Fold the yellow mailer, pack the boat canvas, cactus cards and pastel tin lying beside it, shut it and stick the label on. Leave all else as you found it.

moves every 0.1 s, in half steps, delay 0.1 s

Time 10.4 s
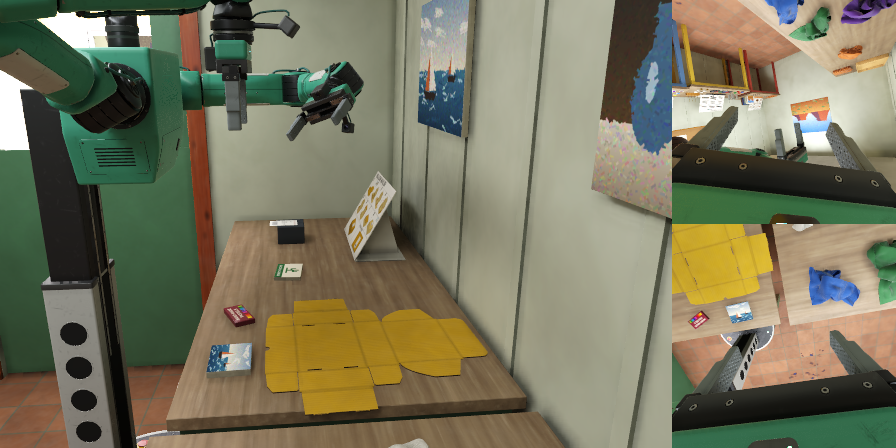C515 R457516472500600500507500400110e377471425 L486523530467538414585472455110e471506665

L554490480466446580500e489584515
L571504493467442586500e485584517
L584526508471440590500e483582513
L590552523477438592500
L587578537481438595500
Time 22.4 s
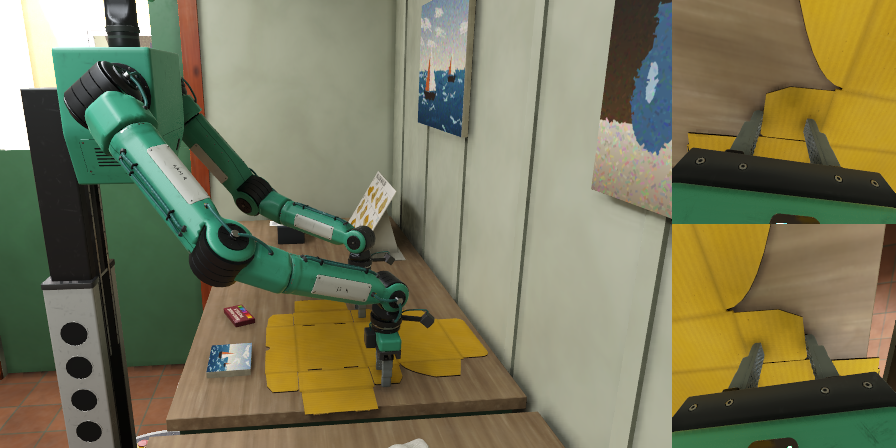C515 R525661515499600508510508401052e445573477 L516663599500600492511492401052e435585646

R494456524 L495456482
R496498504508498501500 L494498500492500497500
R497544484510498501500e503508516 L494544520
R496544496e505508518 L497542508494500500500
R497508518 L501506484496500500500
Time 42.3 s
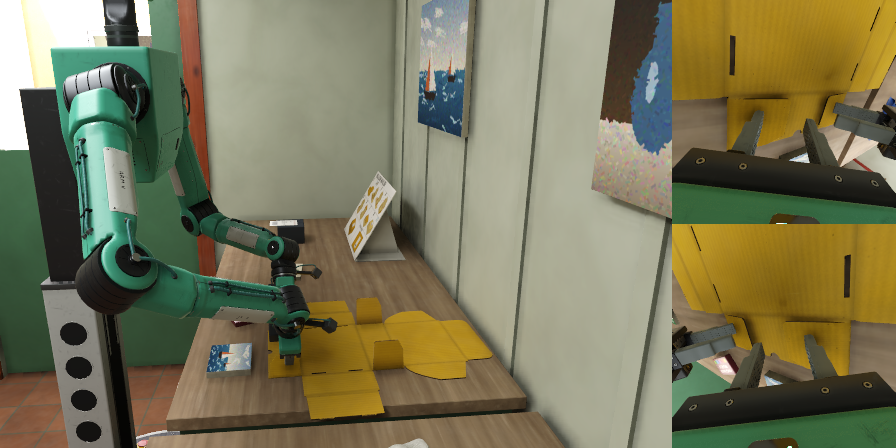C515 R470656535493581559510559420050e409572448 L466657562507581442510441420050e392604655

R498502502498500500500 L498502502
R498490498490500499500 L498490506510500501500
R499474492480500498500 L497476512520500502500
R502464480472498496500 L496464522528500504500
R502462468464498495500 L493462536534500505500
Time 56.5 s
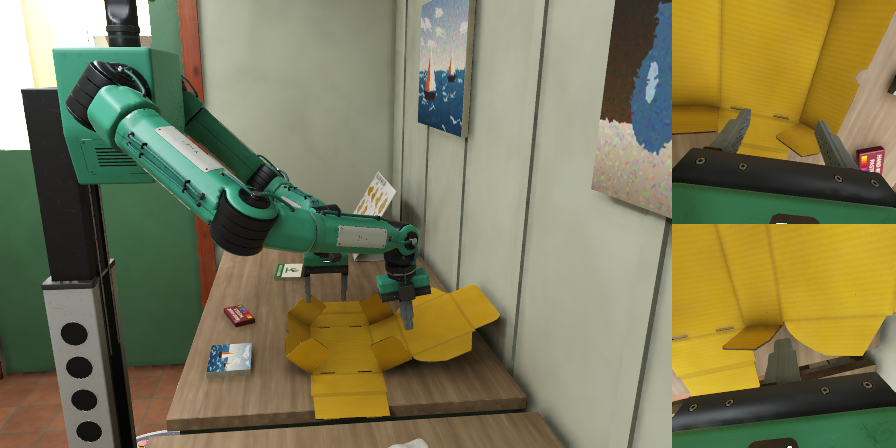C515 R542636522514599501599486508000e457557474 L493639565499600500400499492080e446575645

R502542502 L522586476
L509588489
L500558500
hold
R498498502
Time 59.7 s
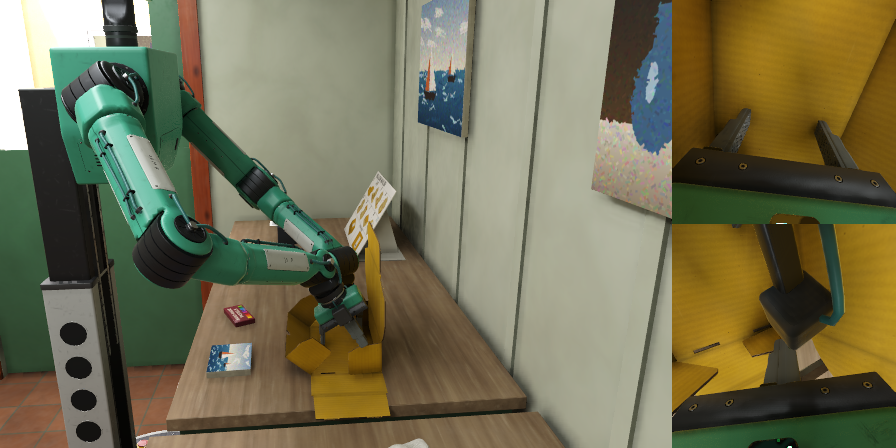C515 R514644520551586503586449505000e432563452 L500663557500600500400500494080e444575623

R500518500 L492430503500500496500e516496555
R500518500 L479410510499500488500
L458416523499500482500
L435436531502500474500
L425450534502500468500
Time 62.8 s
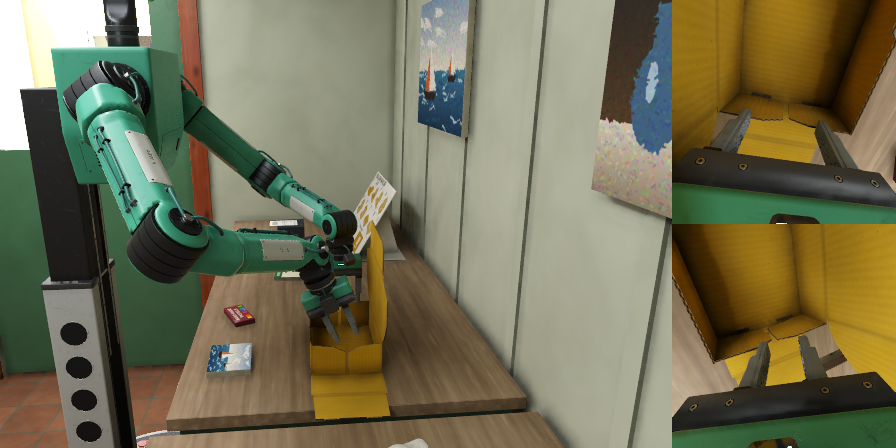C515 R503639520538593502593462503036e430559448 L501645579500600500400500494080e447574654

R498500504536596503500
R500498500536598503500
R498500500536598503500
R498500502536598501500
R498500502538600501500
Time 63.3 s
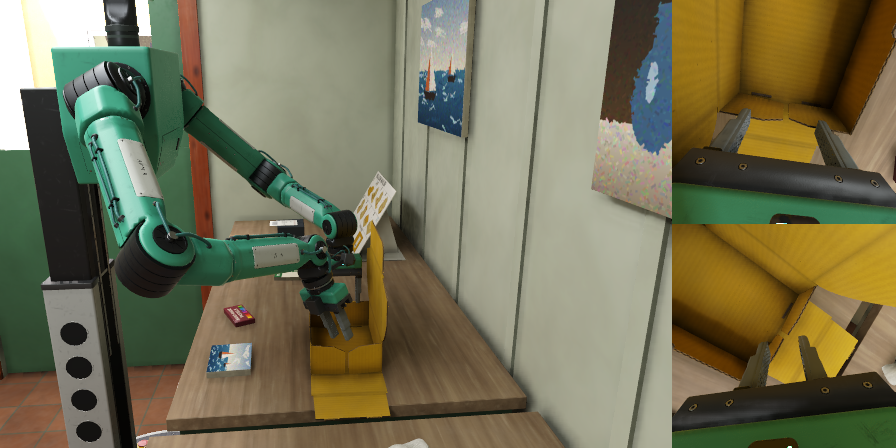C515 R502639520535594502562478425036e423567450 L501645579500600500400500494080e447573654

R502504502536594501500
R510534501523558492500e478534522
R518566503509520483500
R522580502502502480500
R522578504500498480500
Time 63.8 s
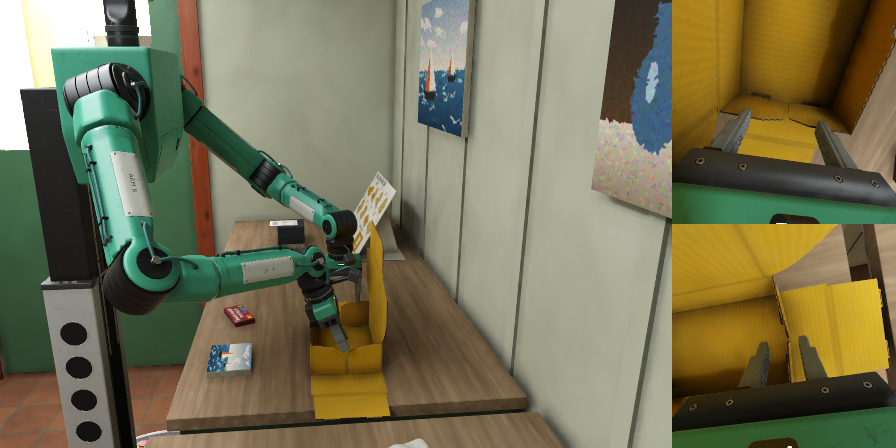C515 R504646520541591502505500400036e416577456 L501645579500600500400500494080e447574654

R512548503499498486500
hold
hold
hold
hold
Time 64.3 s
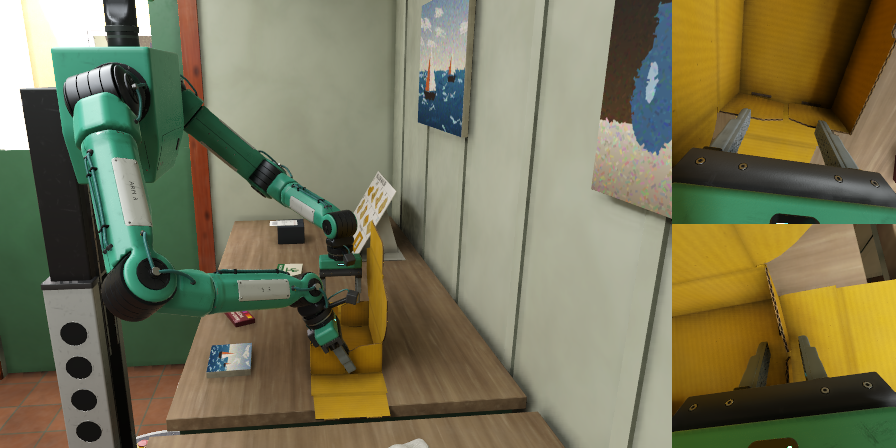C515 R507657520550587502505500400036e413582460 L501645579500600500400500494080e447574654

hold
R500500502
R502500502
hold
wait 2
R500498502500500500464
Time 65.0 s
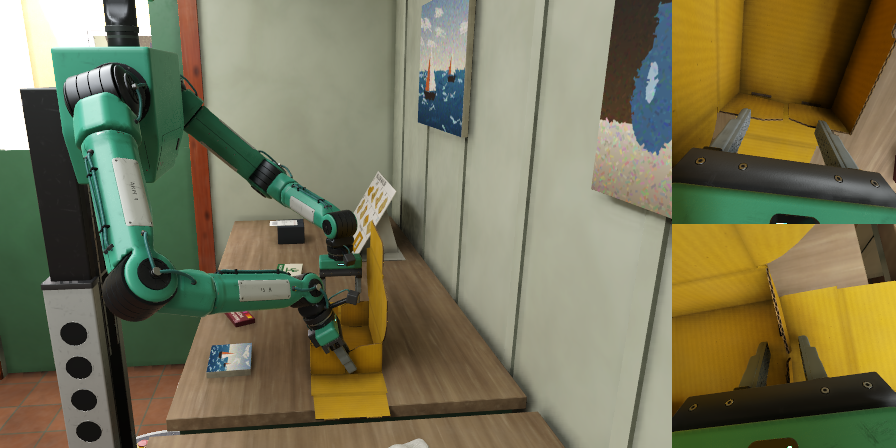C515 R507658520550587502506500400036e413582460 L501645579500600500400500494080e447574654

hold
hold
hold
L494508500
L494508496
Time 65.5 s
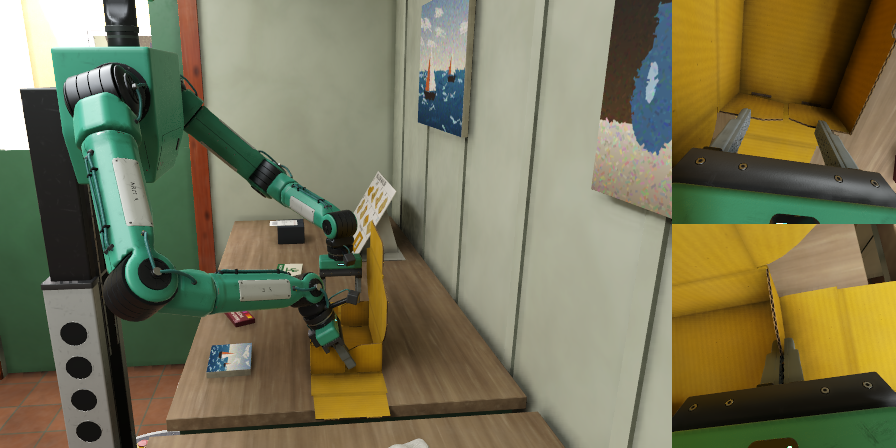C515 R508657520550587502505499400002e413582461 L501645579500600500400500494080e447574654

L494508494
L494504494500500500500
L494482506498494500500e503494512
L493462517494484502500e501494534
L494466532490476501500
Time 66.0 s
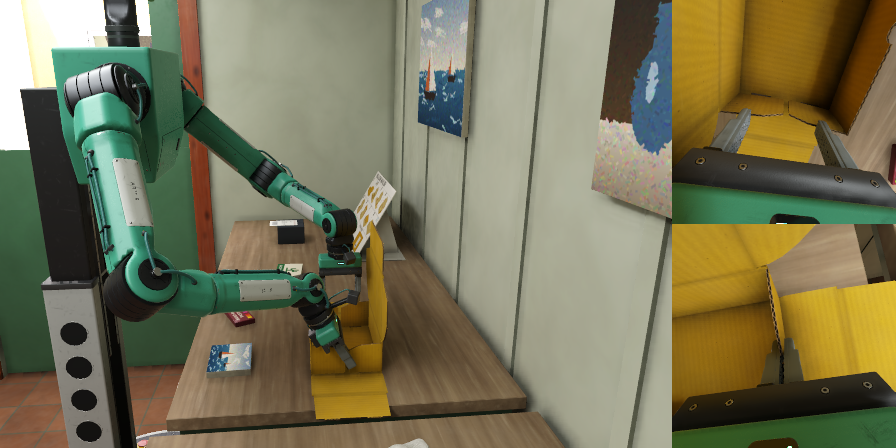C515 R508657520550587502505500400002e413582461 L501643579500600499400500491080e447573654

L495486540486470501500
L495498544486466499500
L495502544486466499500
L495502542486466501500
L497502542486466501500
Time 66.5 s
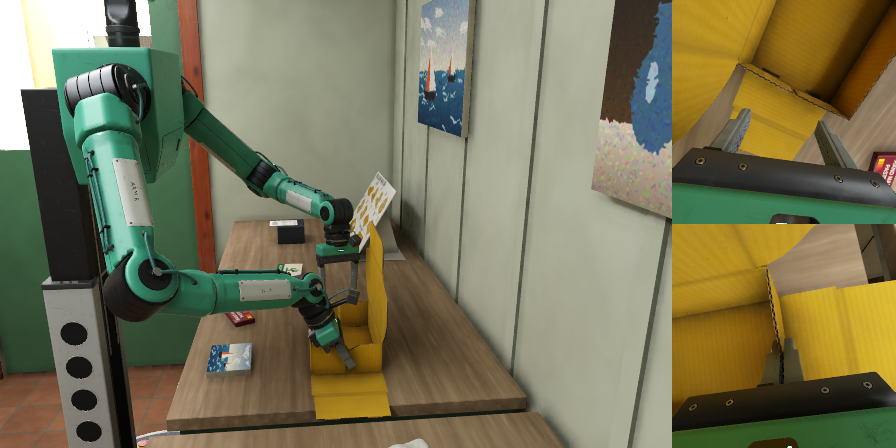C515 R508657520550587502505500400002e413582460 L500640589502599487407497463080e441576668

L497502542486466501500
L497502544486466501500
L497500544486466501500
L497502542486466501500
L499502542486466501500
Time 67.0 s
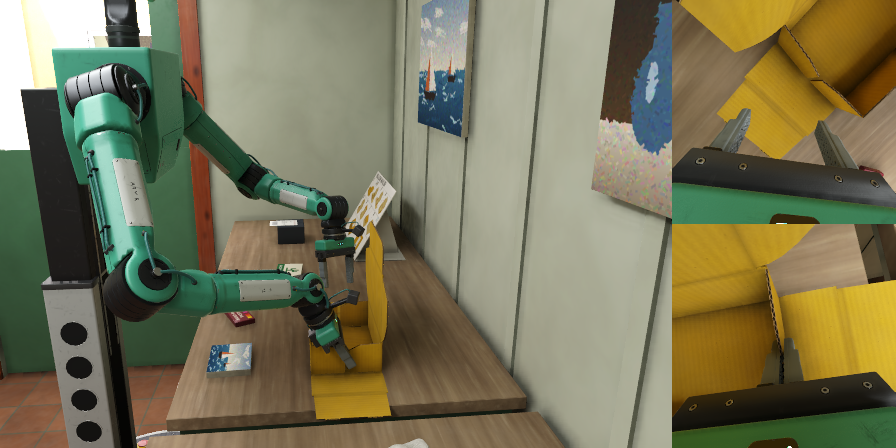C515 R508657521550587502505500400002e413582460 L500641600507597476423489437080e431580679

L499500544486468499500
L497500544486468499500
L497502542486466501500
L499502542486466501500
L499500544486466501500
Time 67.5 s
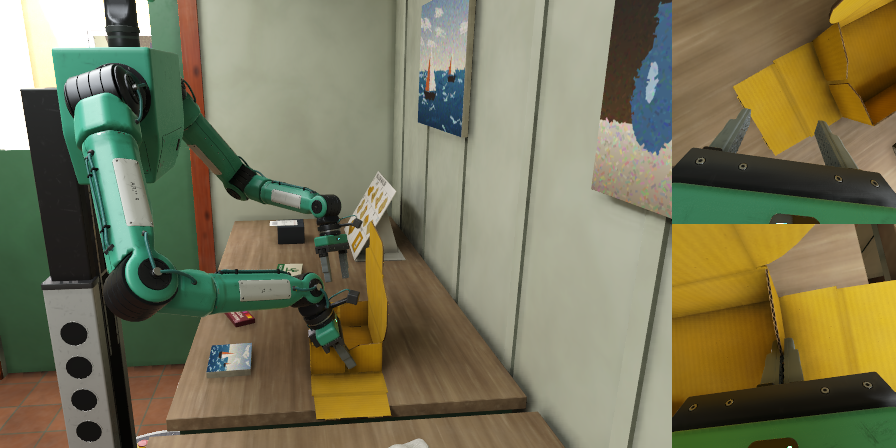C515 R508657521550587502505500400002e413582460 L500641612515593467447479418080e420583688

L499500544486466501500
L499502544486466499500
L499502544486466499500
L499504544486466501500
L499506544486466501500
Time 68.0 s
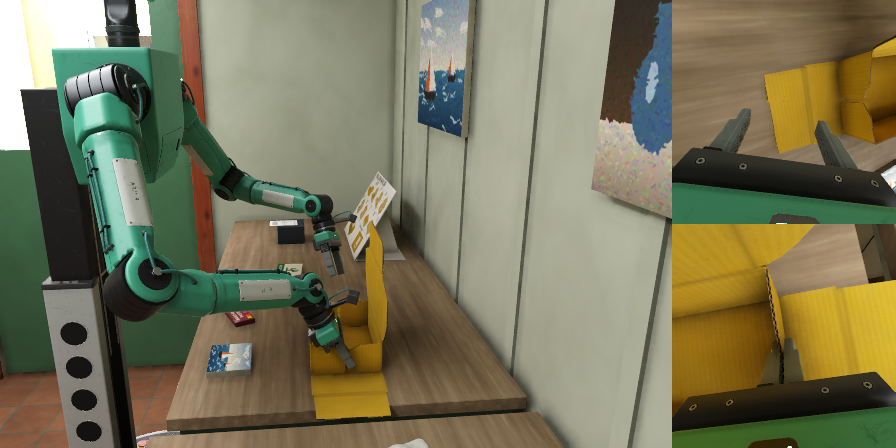C515 R508657521550587502505500400002e413582460 L500642624526588462475468409080e408585695

L499514542488468499500
L499538536490474499500e472506504
L498558526492482499500
L499542514496490500500
L498516504
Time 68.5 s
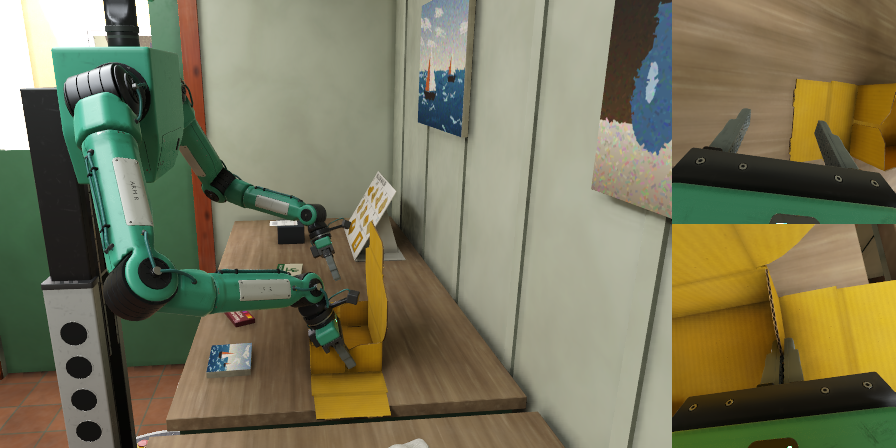C515 R508657521550587502506500400002e413582461 L500652633535585460497459409080e400587697

hold
hold
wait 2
R496498498 L498498498
hold
hold
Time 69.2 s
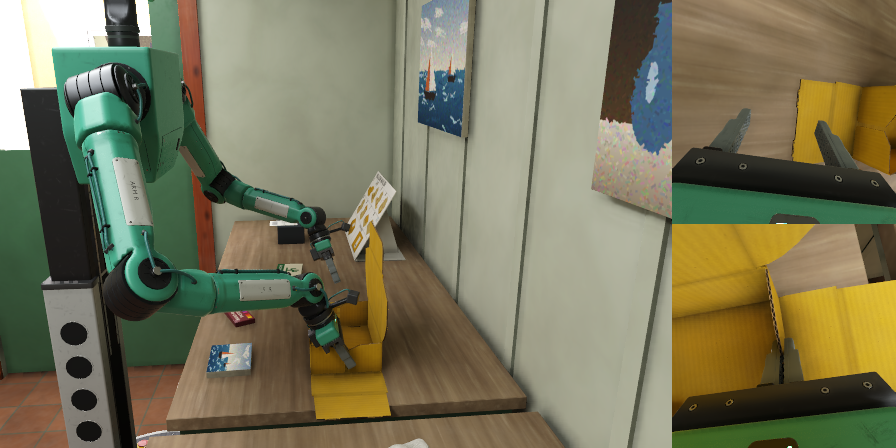C515 R507657520550587502506500400002e413582460 L500652633535585461497459409080e399587696

hold
R498484498510500501500 L494498500500498500470
R498472496520500502500 L492498497
R498468494522500500500 L495498490500498496500
R498472494520500500500 L498500480499498492500
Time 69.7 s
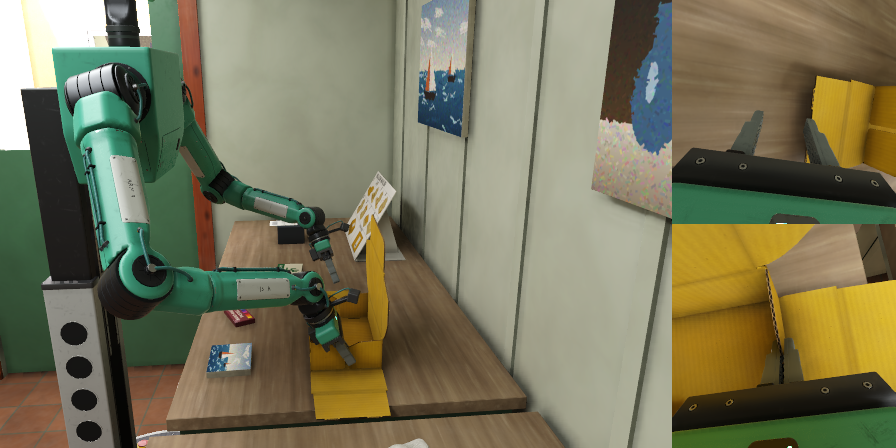C515 R507654520549587510505508400002e412580457 L499652632536585461498459409050e398587696

R498482496512500501500 L501502466
R500494500 L501502462
R500508504492500499500 L502498470
R500518506484500499500 L499496484
R497522508482500499500 L499494488
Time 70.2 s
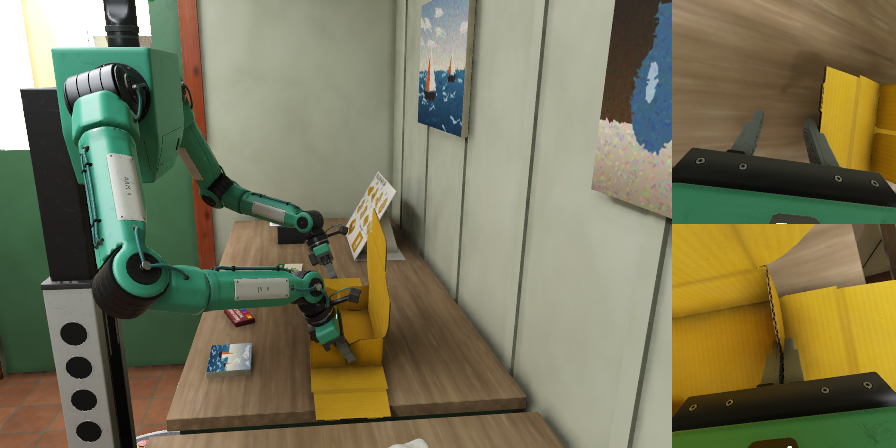C515 R508653519549586512505511401002e412578455 L500652624539584461498458409050e398590692

R495522508484500499500 L499490484
R496516506488500499500 L502470470
R498508502492500497500 L506452454
L508440442
L509436435
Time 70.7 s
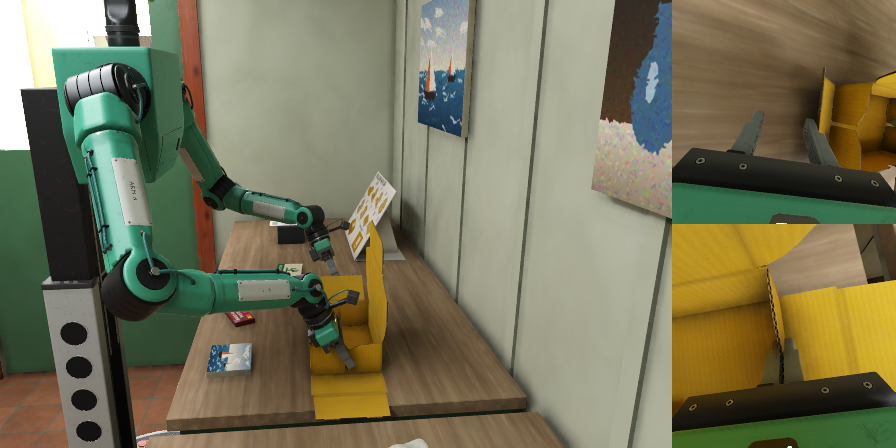C515 R507657520550587502505500400002e413582460 L501645617539583461498458409050e400591689

L508444422
R498498502500498500500 L509456410
L509478404
L509498404
L508508416
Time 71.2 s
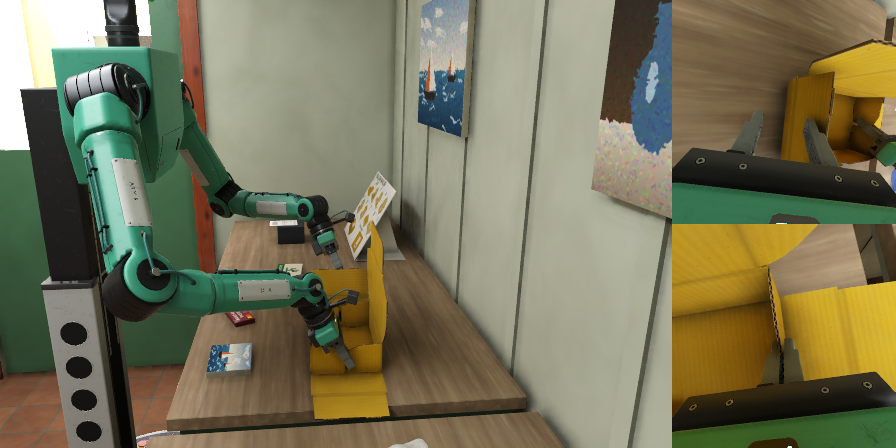C515 R507657520550587502505499400002e413582461 L504635594539583461498458409050e409594676

L507512432
L506520446
L506530452502498500500
L503540460506498500500e517500457
L502544470512498499500
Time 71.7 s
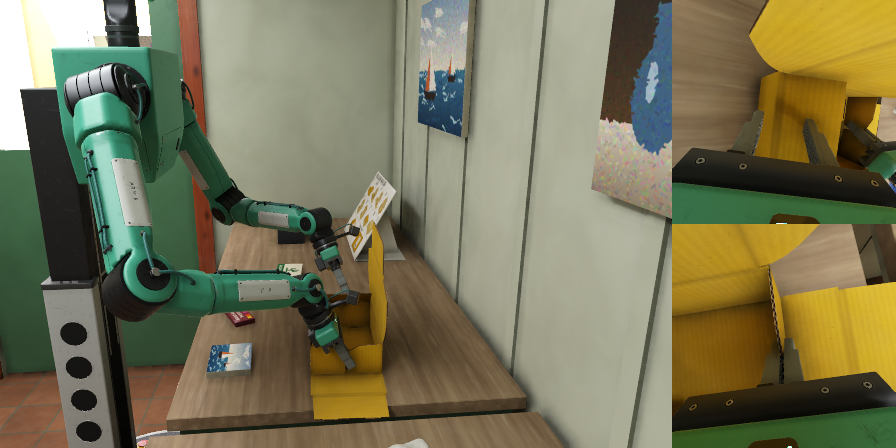C515 R508657520550587502505500400002e413582461 L506641577539584462499460409050e414596660

L499542482522496502500
L496538494532494502500
L496534502536492503500
L496536506536492503500
L497536514532494502500
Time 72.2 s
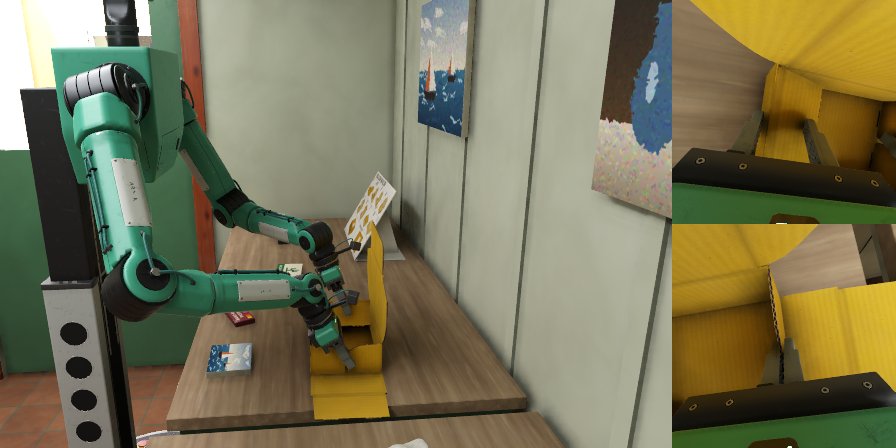C515 R507657520550587502505500400002e413582461 L506650574539591486503483401050e418595649

L496534522528494502500
L496528528516496501500
L496524528
L496516522502500500500
hold
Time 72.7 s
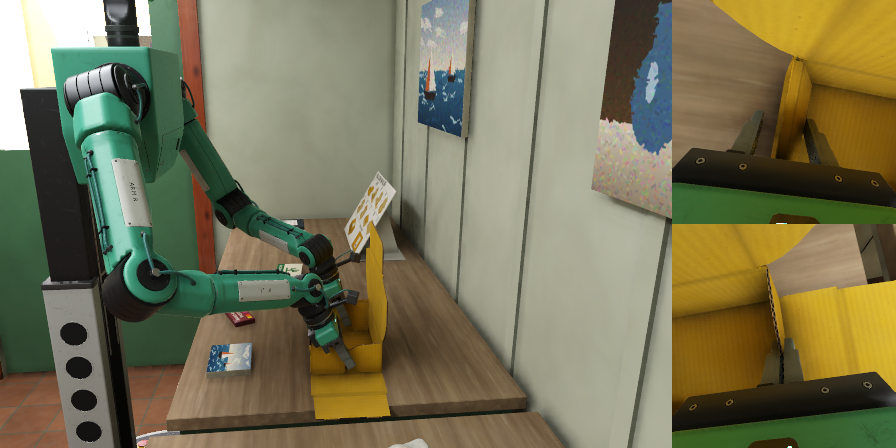C515 R507657520550587502505500400002e413582461 L505659579537593502507499400050e420595644

hold
hold
L498498502500500500460
L500496504500500500460
L500494504500500500460
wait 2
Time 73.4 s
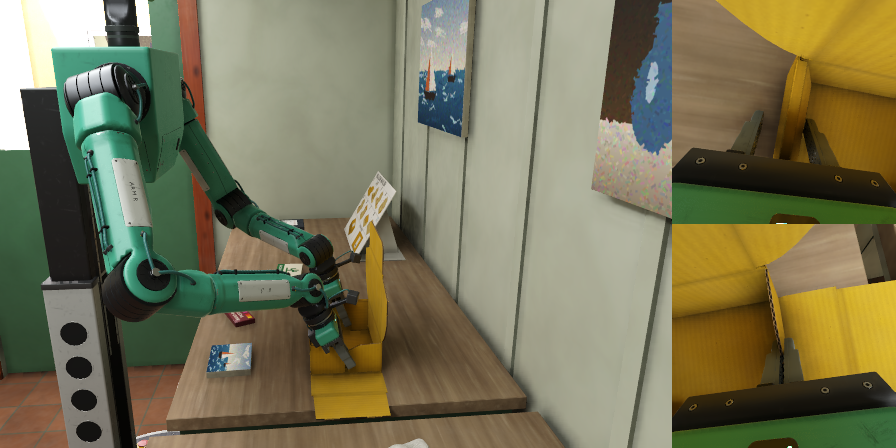C515 R507657520550587503505500400002e413582461 L505659580537593502507500400050e420595645

L499498508502500498468
hold
hold
L500498500502498500500
hold
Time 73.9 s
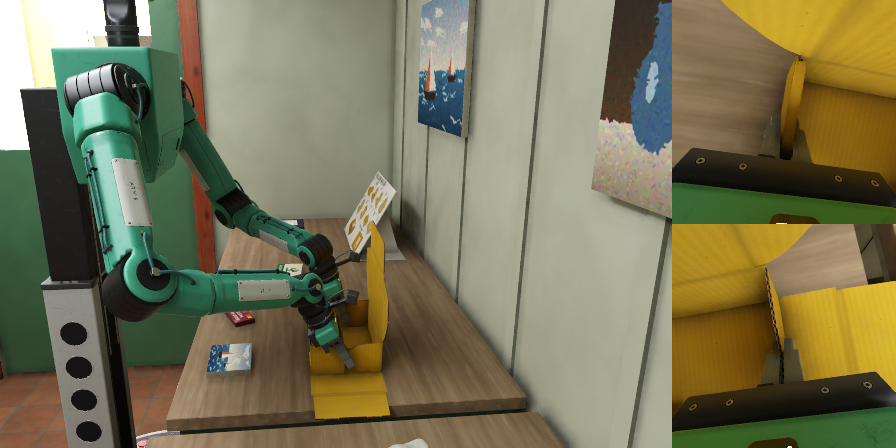C515 R507657520550587502505500400002e413582461 L505658580537593502506500400009e420595645

hold
L498502504500498500507
L498506504
L498512504
L498518504
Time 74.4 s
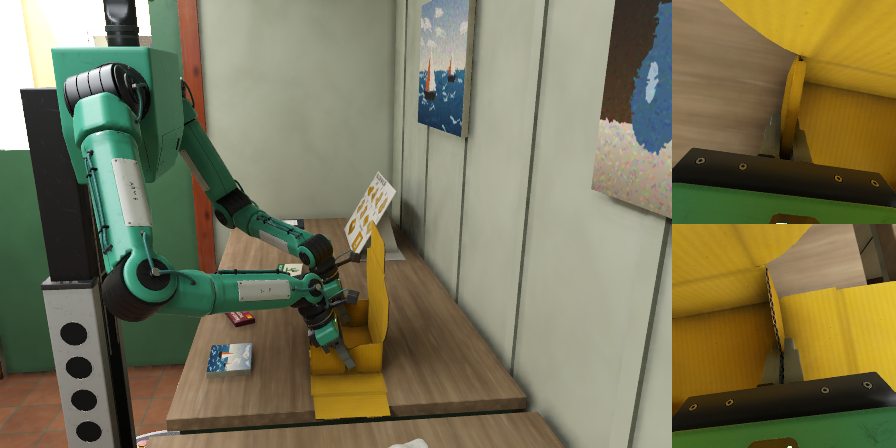C515 R508657520550587502505499400002e413582461 L505658579537593502506500400009e420595645

L498524504
L498530504500498500507
L498532504
L498526504
L498522504
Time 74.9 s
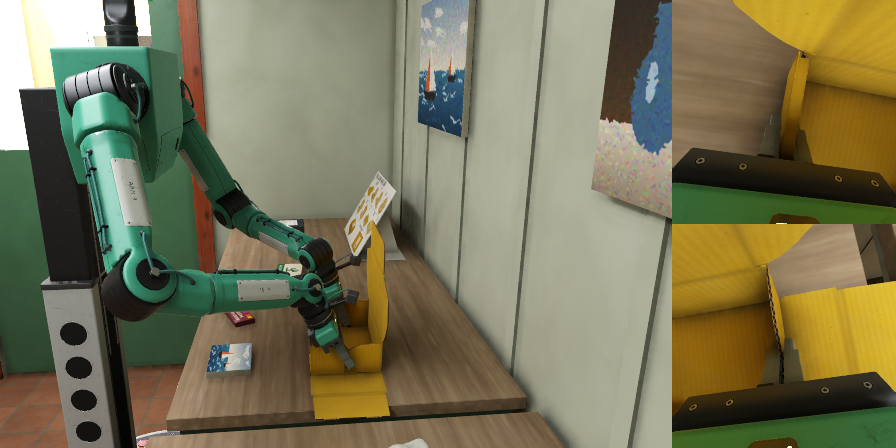C515 R507657520550587502505500400002e413582461 L506661579538593502506499400010e420595644

hold
hold
R500500502500500500540 L498518506500498500490
R498500502500500500540
R500498502500500500533
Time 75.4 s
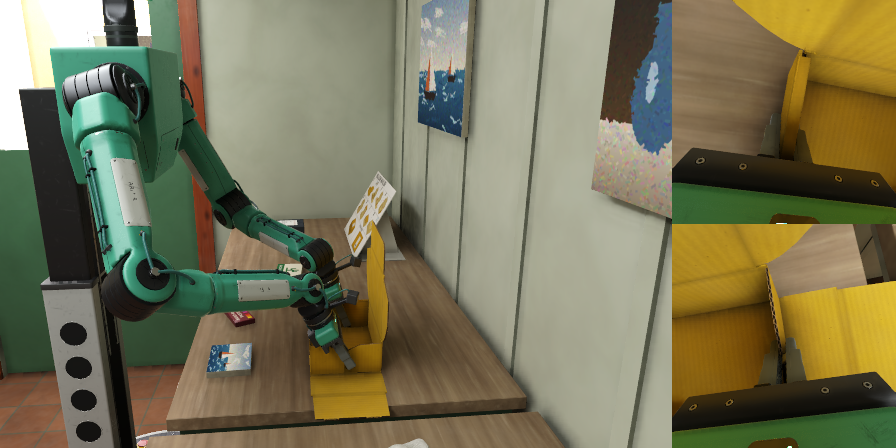C515 R507658520550587502505499400017e413582461 L505661579537593502506499400009e420595643

hold
R498490502500500502500
R488460501501498510500 L498512504
R480426498501498518500e521464465 L498508504
R477412488500498522500 L498506504
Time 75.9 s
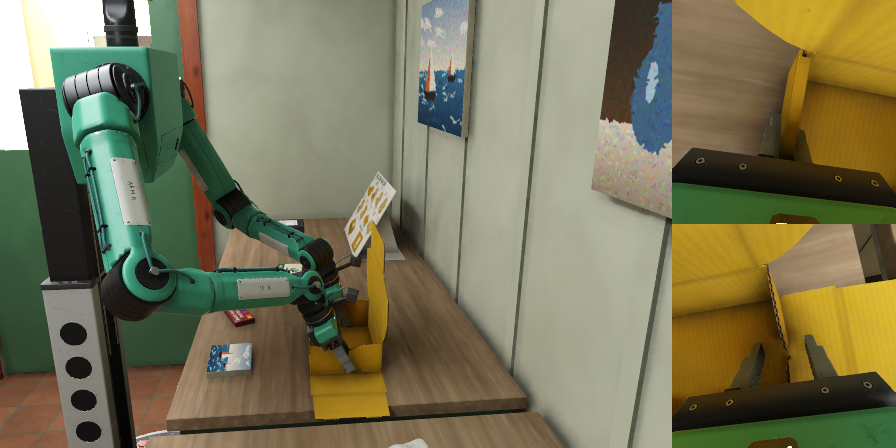C515 R506654520547588503506500400050e413581459 L505661579537593502506499400009e420595643

R480420476502496520500
R492448449511496513500
R506480424519496508500
R513496409522496504500
R513496407522496502500
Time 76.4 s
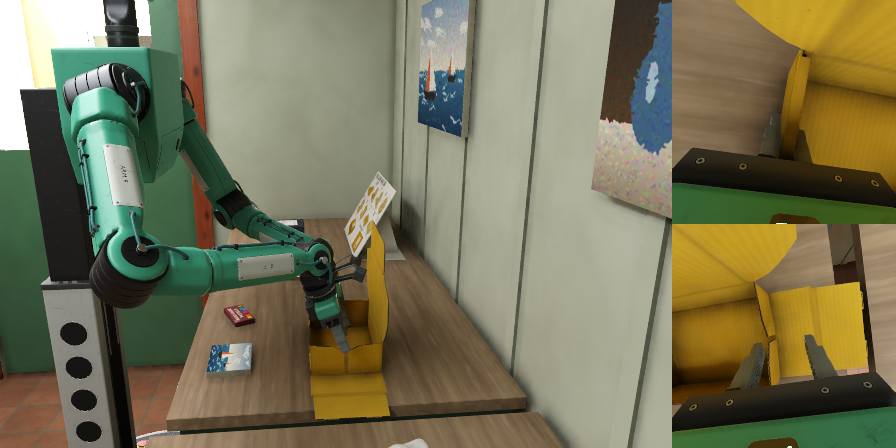C515 R503639510534593511508508401050e414568446 L505661579537593502506499400009e420595644

R513496409522496502500
R513496411522496502500
R515496409520496502500
R515498411520496502500
R513508413522498502500
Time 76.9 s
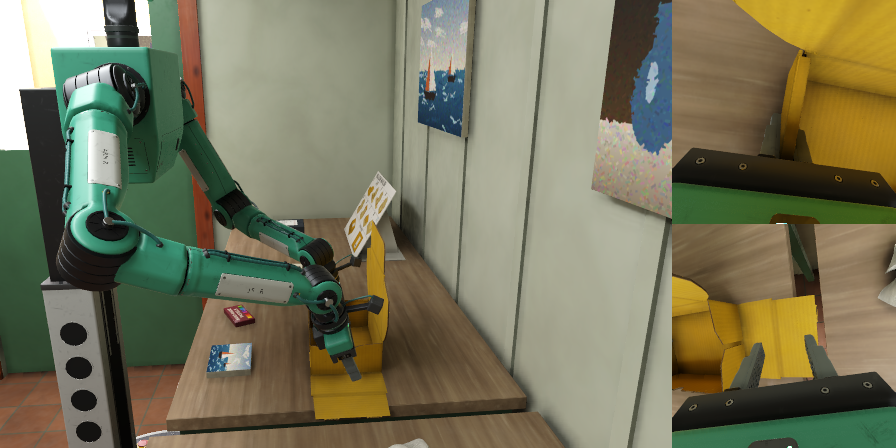C515 R507639485532590530512528405050e409556436 L505661579537593502506499400009e420595644

R510524421520498502500
R506554448512498501500
R502574478506498498500
R498552498
R498518502498500500500
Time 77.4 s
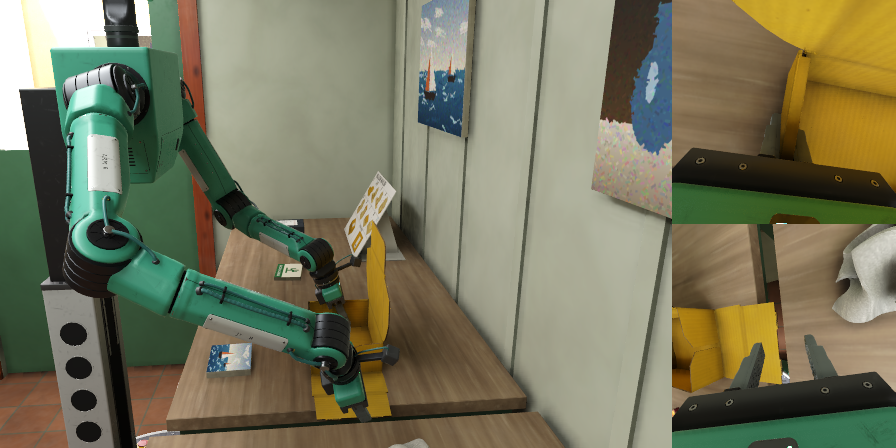C515 R510649467530585544513542410050e409562440 L506661579537593502507500400009e420595644

hold
hold
hold
hold
hold
R500496504
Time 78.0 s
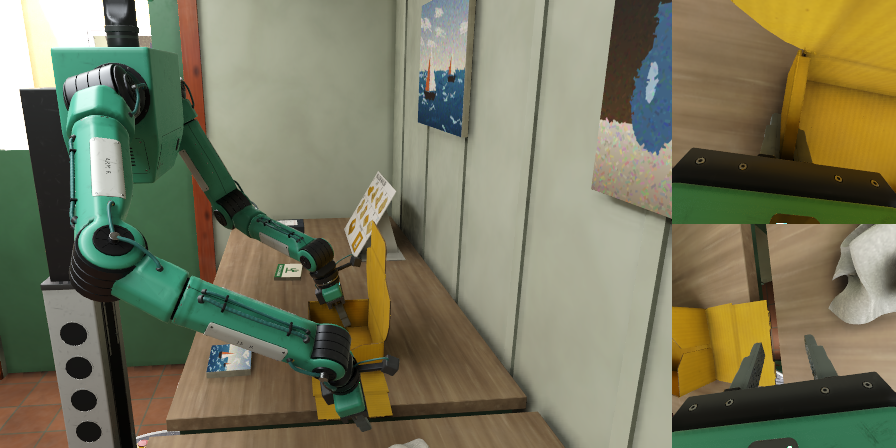C515 R510652467530585543513541410050e410563441 L506661580537593502507500400009e420595644

hold
hold
hold
R500498502 L498492504492500497500e499500518
R504500504 L496478504482500497500
R503498510500500496500 L498468504478502498500
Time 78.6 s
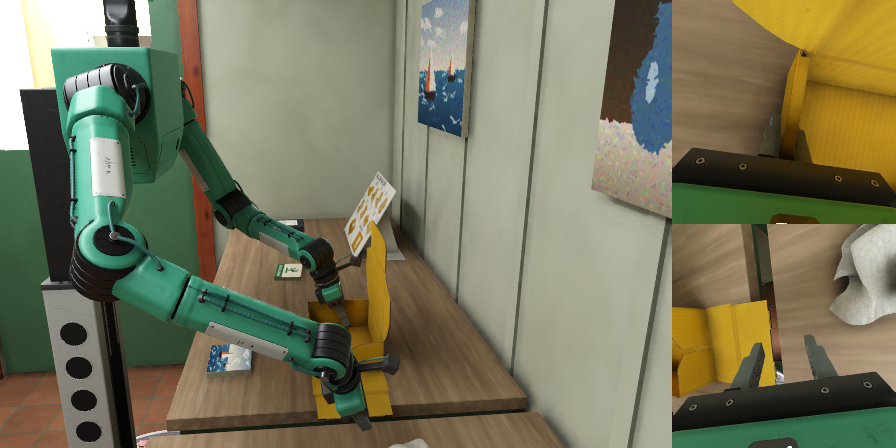C515 R511652467530585543513541410050e410563441 L505661580537593501507498400009e420595645

R499498518501500492500 L498470502480502498500
R496500530 L498480502488500499500
R495500540 L496494500
R498498532 L500508500506500500500
R498496520e506496500 L500520498514500501500
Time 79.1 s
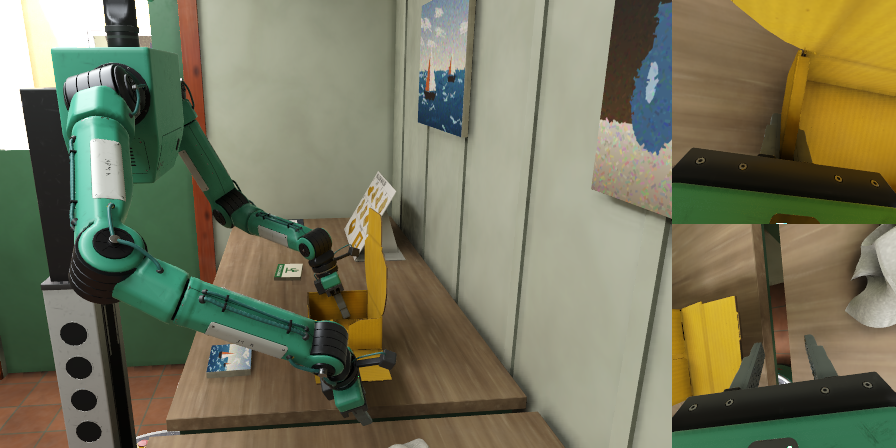C515 R511652473533584544515541410050e409565442 L505656580538592489507485401009e417596651

R497492516 L498522496516500499500
R496488520 L498522496516500499500
R497470534 L498516500512500501500
R500450546 L496508502506500500500
R499438558
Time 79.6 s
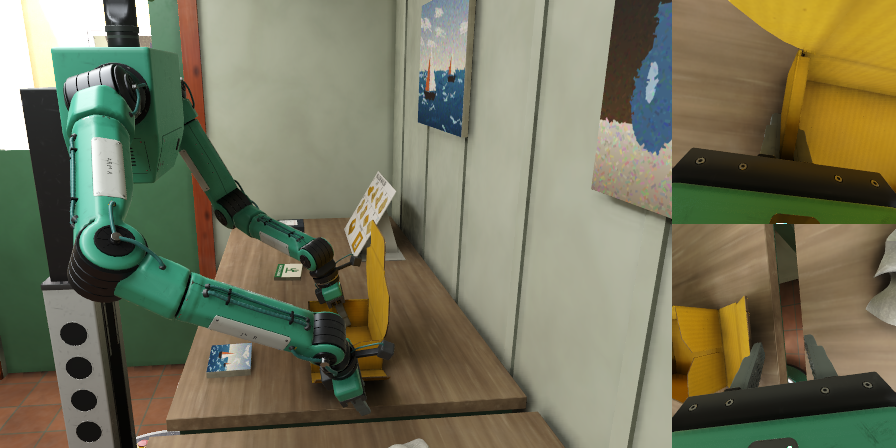C515 R511649479533584544515541410050e410563440 L506661580537593501506499400009e420595645

R499438570 L498506502502500498500
R498444582
R499456592
R496478602
R496496602
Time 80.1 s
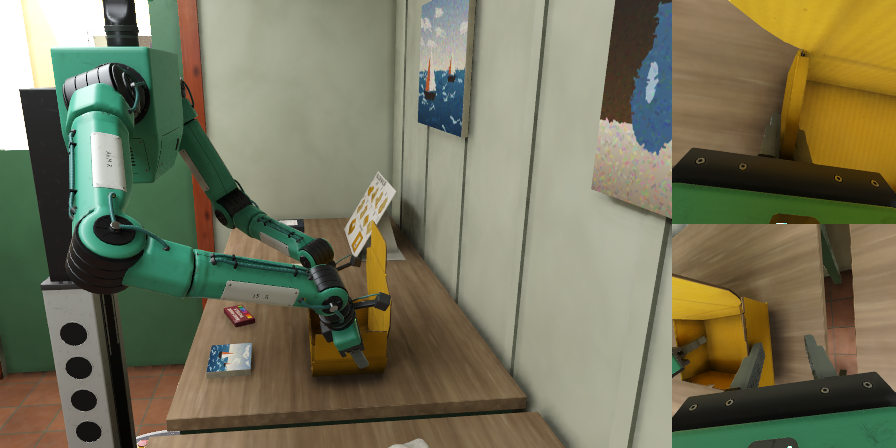C515 R511635498533584543515541410050e411559439 L506661580537593503507500400009e421595644

R497506588
R499512570
R500520558
R498530554
R498538546494502500500
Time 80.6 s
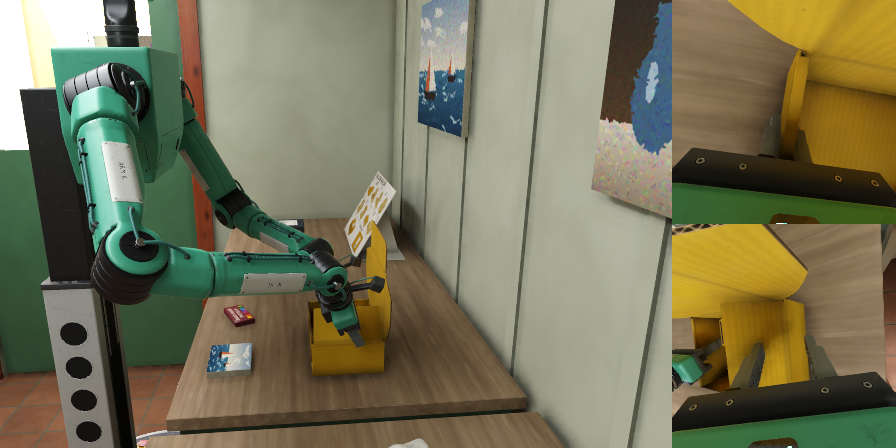C515 R510637519533584543515541410050e416568447 L506661580537593503507500400009e421595644

R497544534488502499500
R496544522478504498500
R493544512468506500500
R494542506464506499500
R496544502466506499500
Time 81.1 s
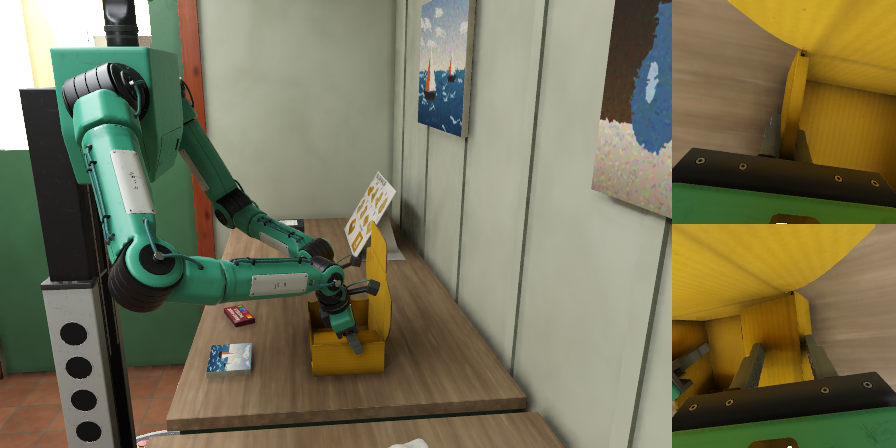C515 R510646526536589528512526404051e419575456 L505661580537593503507500400009e421594644

R496540494468506500500
R497536484472506500500
R500532474482504499500
R500528472e502498500
R497518482
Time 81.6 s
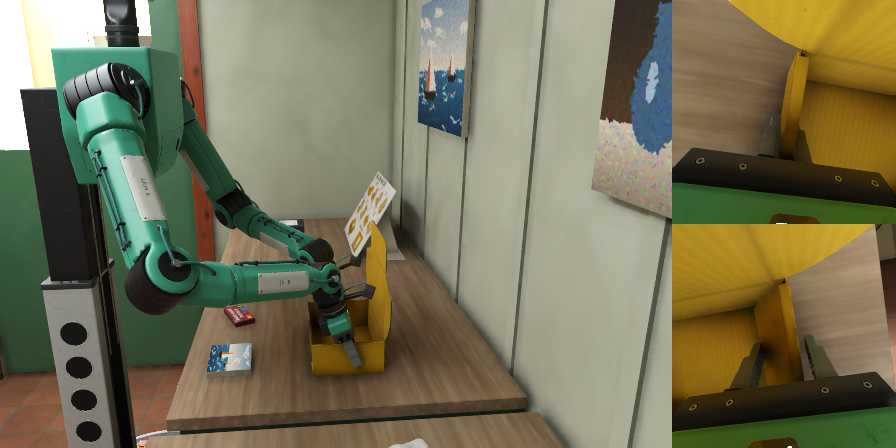C515 R510656523537593503507501400050e421580463 L505661580537593503507500400009e421595644

hold
hold
hold
R500496498500500500460
R500496498500500500460
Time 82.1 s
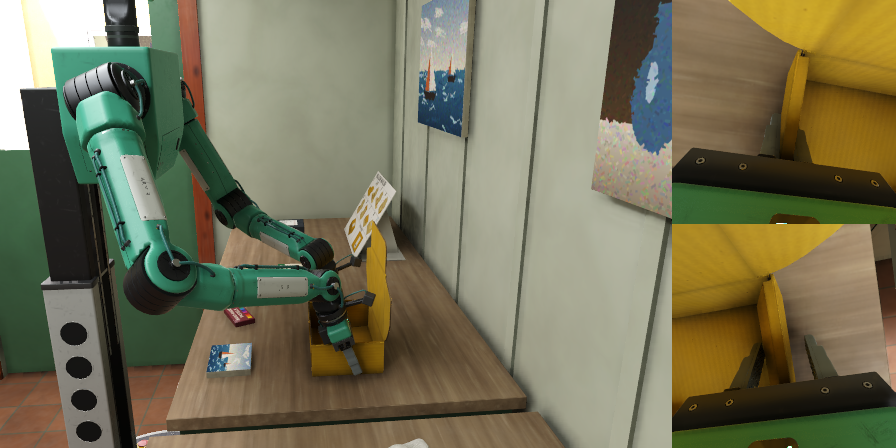C515 R510658521537593503507500400050e421580463 L506661580537593503507500400009e421594644

R500494500500500500460
R500494500
hold
hold
R498498494496500500468 L497506508
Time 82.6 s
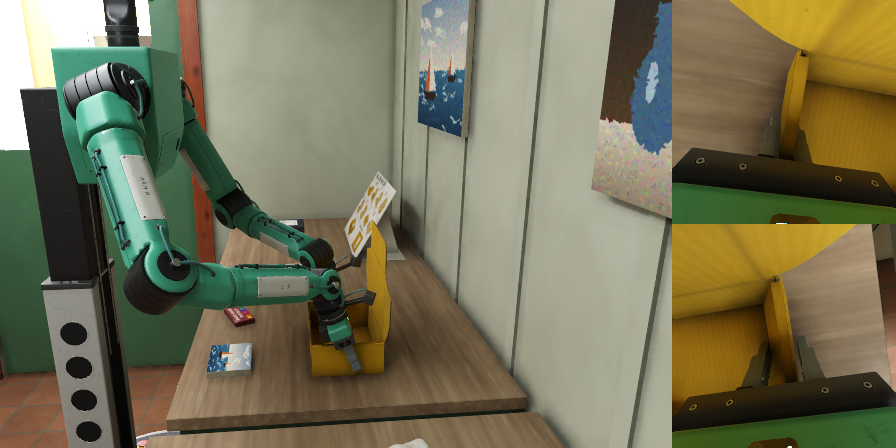C515 R510658522537593504507501400026e421580462 L505661579537593502507500400009e421594643

R498500496496500500500
hold
R498502506
hold
hold
R498506506500500500507
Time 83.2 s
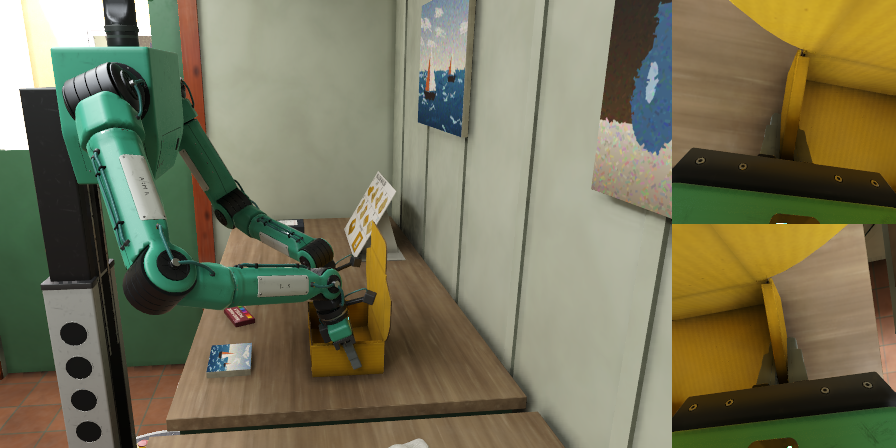C515 R510657520537593502507499400009e421579462 L505661579537593502507500400009e421594644

R498510506
R498516506
R498522506
R498528506502500500507
R496530506
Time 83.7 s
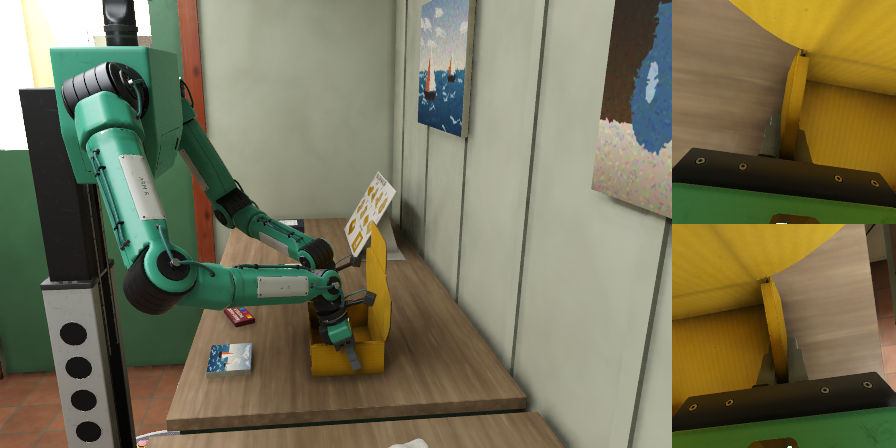C515 R511658520537593502507499400009e422580463 L505661579537593502507500400009e421594643

R496530506
R496524506
R496522506
hold
hold
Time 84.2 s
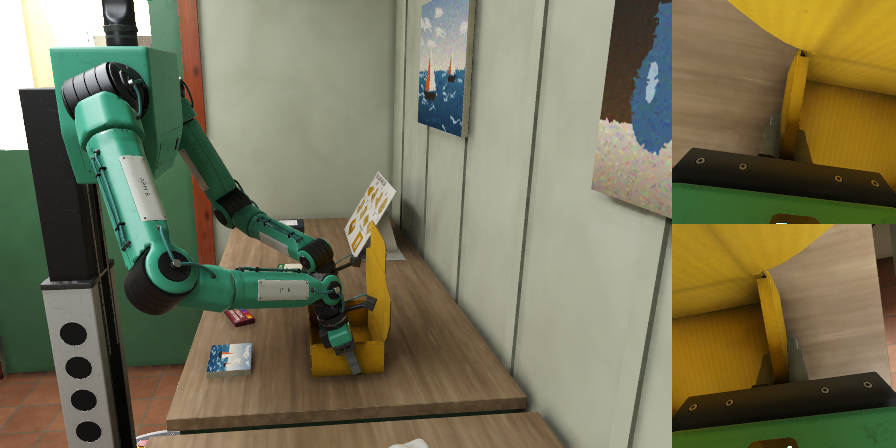C515 R510661520537593502507500400010e422580464 L505661579537593502507500400009e421594643

hold
hold
R498518506500500498540 L500506506500500498540
R498518506500500498540 L500506506500500498540
R498518506502500498540 L500506504500500498540
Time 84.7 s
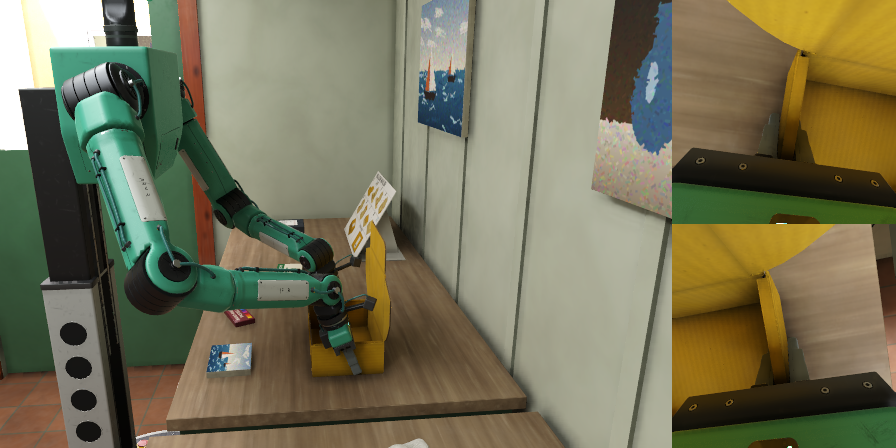C515 R510661520537593502507499400022e422581464 L505661579537593502507500400024e421594643

R498516504500500498540 L500506504500502498540
R498516504500500498540 L500506504500502498540
R498516504500500496538 L500506506502500498536
hold
L500506504500500498500
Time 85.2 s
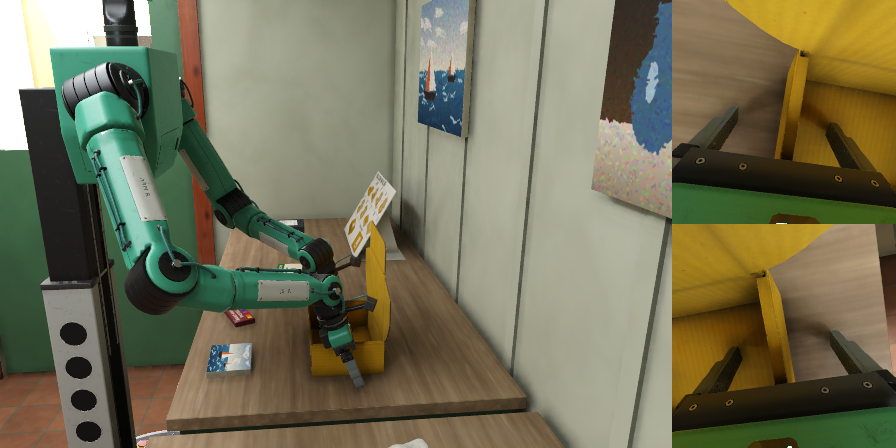C515 R510661521536593503507501400110e422581464 L505661579537593503507500400110e421594643

R496510502498500498500 L498498504500500500500
R486474501498500504500 L486462501499500508500
R476434500499498510500 L472420498499498514500
R470402500499498514500 L464394495497498518500e511492515
R464400503499500518500 L462398501496496520500
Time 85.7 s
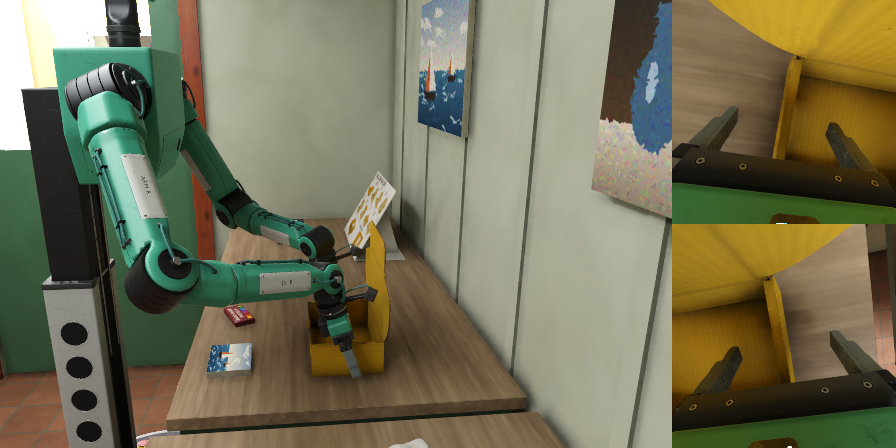C515 R508652520530595502508500400110e422578461 L502651579530595502508500400110e421595645

R458420521499508518500 L475428512496486522500
R455442541501516518500e519498510 L486460523496474522500
R449470560503526518500 L494484532494468520500
R448488572503530518500 L497494538495466516500
R444498576501532516500 L493498544495464514500
